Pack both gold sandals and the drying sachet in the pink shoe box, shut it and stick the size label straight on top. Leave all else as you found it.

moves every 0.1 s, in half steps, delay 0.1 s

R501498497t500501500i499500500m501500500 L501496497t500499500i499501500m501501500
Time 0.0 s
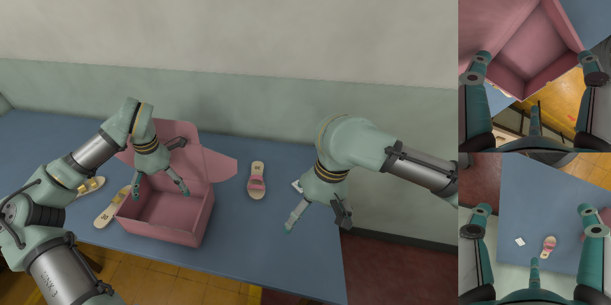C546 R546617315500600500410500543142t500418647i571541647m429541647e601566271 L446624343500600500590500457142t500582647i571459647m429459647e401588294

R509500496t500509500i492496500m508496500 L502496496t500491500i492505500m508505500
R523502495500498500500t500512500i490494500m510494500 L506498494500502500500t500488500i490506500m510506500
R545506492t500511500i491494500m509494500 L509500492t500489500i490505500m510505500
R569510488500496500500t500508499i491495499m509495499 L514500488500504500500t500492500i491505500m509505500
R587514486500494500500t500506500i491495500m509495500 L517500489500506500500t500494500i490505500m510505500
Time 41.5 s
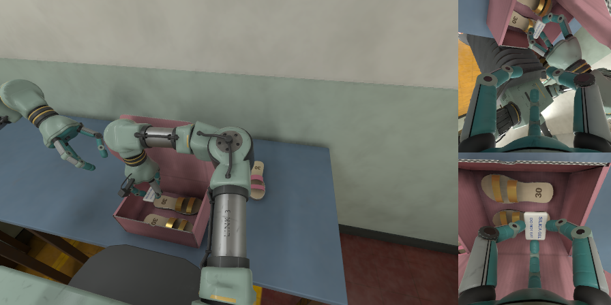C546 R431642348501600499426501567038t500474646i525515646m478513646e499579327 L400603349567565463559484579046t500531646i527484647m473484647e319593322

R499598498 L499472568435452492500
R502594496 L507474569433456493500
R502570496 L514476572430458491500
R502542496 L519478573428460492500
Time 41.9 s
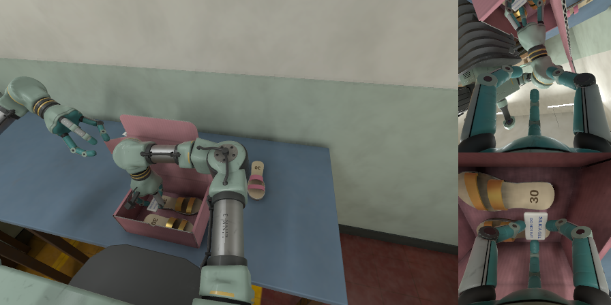C546 R430659349501600500426501568038t500474646i525515646m478513646e497591329 L400598362580545462534518592046t500531646i527484647m473484647e321595325

R501528497 L522480574427462491500
R501530497 L526480569430464491500
R501528497 L536484548447472492500
R503520498t500507497i492492496m504499499 L545488525466482496500
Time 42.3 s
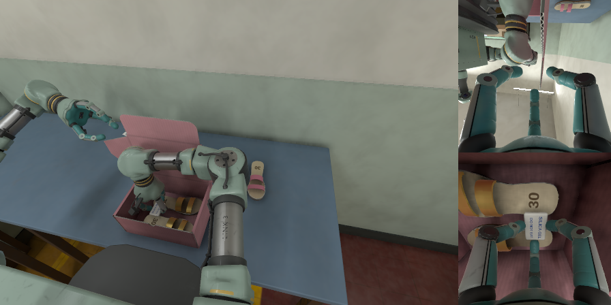C546 R430666348500600500426500567038t500474646i525515646m478513646e497597330 L404594375591524466515557581046t500531646i527484647m473484647e327598331

R502510496t500502499i497497499m501500500 L538492506484490498500
Rt500499500i501500500m499500500 L521494498
Rt500498500i502501500m498501500 L507496496
Rt500497500i502501500m497502500 L502498496500500500500
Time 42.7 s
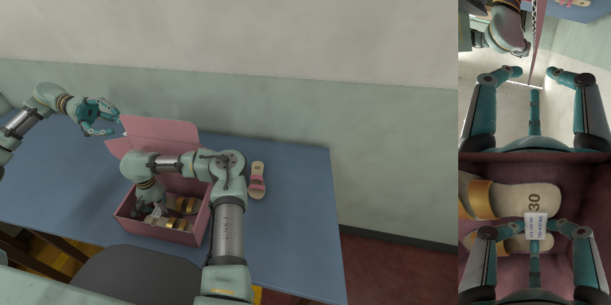C546 R430668348500600500426500567042t500472647i527517646m477513646e497599330 L410593377593520469511565575046t500531646i527484647m473484647e329600332

Rt500496500i503502500m496503500
Rt500489500i509504500m491505500
Rt500491500
Rt500494500i504501500m492504501
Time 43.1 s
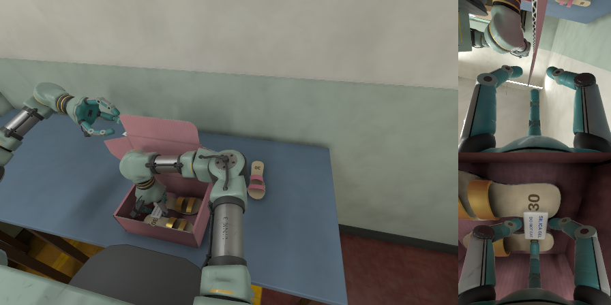C546 R430668348500600500426500567054t500465647i532519646m472516646e497599330 L410593378593519469511565575046t500531646i527484647m473484647e329600332

Rt500499500i500499500m494503501
Rm495503501
hold
R502498499
hold
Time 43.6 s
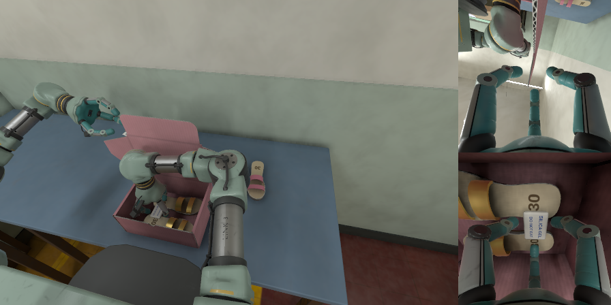C546 R430668348500600500426500567062t500462647i534519646m465520647e497599330 L410593377593519469511565575046t500531646i527484647m473484647e329600332

hold
Rm499501501
hold
R505500497m500500501
L504498495
hold
Rm500499500
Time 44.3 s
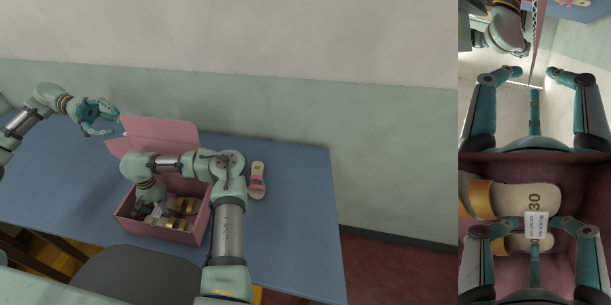C546 R430668348500600500426500567062t500462647i534519646m466521647e497599330 L410593377593519469511565575046t500531646i527484647m473484647e329600332

hold
Rm501499500
Rm501498500
R502488496
R502474496
R502444496e502472499
R501420497
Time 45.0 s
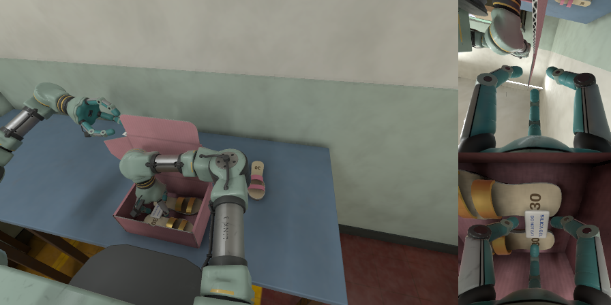C546 R430667348500600500426500567061t500462647i534519646m466519647e497598330 L410593377593519469511565575046t500531646i527484647m473484647e329600332

R502400499
R502396499
R505394497501498502500
R510396493503496505500t500503500i498499501m503499500
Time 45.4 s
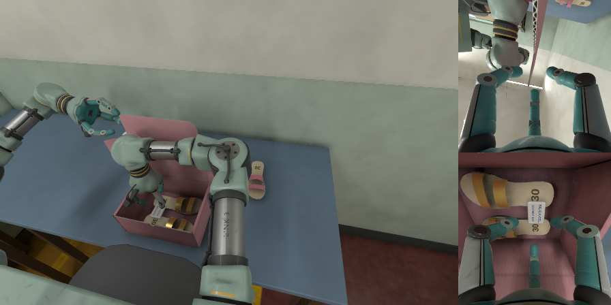C546 R430651348500600500426500567061t500462647i534519646m467519647e498587329 L410593377593519469511565575046t500531646i527484647m473484647e329600332

R533402488508484516500t500505500i496498501m505497500
R558410479515470526500t500505500i496498500 L502496496
R582418472522456538500t500505500i495497500m504498500e653526474
R595422469527448545500t500504499i495497499m504498499e665556463
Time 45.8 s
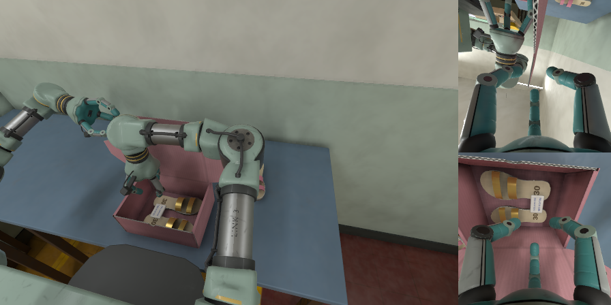C546 R435634347492600505421491561053t500466647i531518647m470517647e508577326 L410593377593519469511565575046t500531646i527484647m473484647e329600332

R599424469528446546500t500502500i498499500m501499500e666578451
R599426469528446546500i499500500
R597426470528446546500
R598426471529446548500
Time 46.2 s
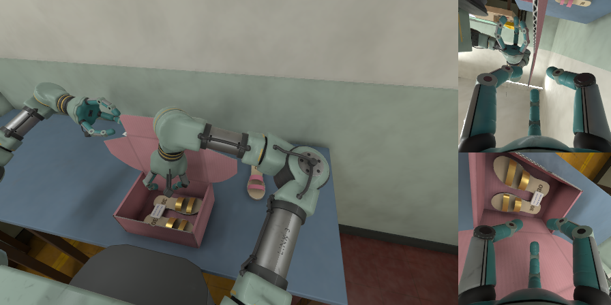C546 R451620342461591514413459528047t500469646i527516647m473515647e538588317 L410593377593520469511565575046t500531646i527484647m473484647e329600332

R598428479531446547500
R596432490535450546500
R594436508541454545500
R590440525547458546500e526590459
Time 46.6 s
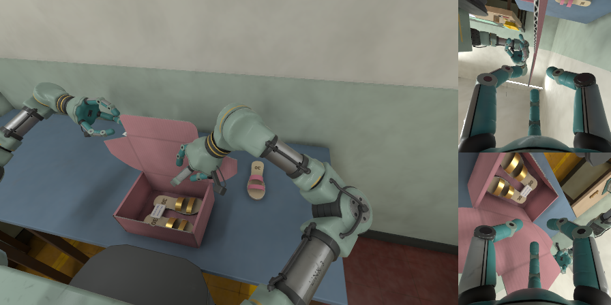C546 R467607338433573512426433491047t500469647i527516647m472515647e557603303 L410593377593520469511565575046t500531646i527484647m473484647e329600332

R583446543551464545500
R576456558554468546500
R561470575557472546500
R543484587557476546500
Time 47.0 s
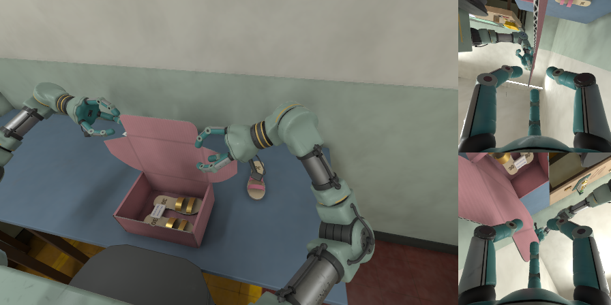C546 R482596345413547512453425454047t500469647i527516647m472515647e560619297 L410593377593520469511565575046t500531646i527484647m473484647e329600332

R511494579546484537500
R481498558531492522500
R471498529517498511500
hold
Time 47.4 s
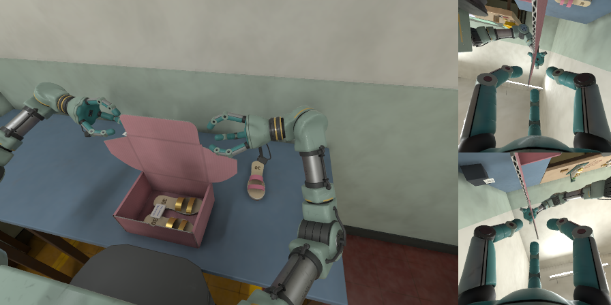C546 R486594359403522511477433429047t500469647i527516647m472515647e550630303 L410593377593520469511565575046t500531646i527484647m473484647e329600332

R494498499
hold
hold
R477498505 L524498494502500499500
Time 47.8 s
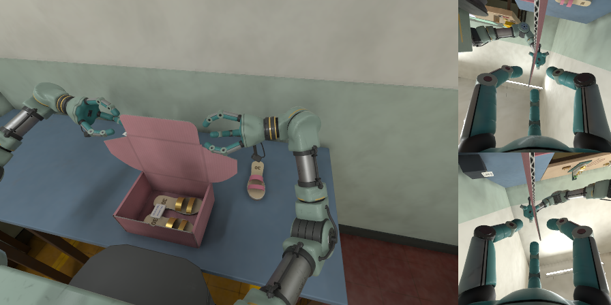C546 R484594361403520512478435427047t500469647i527516647m472515647e548631304 L410593377593519469511565575046t500531646i527484647m473484647e329600332

R453496512502498499500i499499500m501500500 L547498488i499501500m502501500
R438496515506498498500 L566496483504500499500i499500500m501501500
R438496512511498498500 L563494483509500499500
R456494502524498496500t500506498i493496497m508496497 L546492482524502494500t500494498i492504497m508505497e511498510
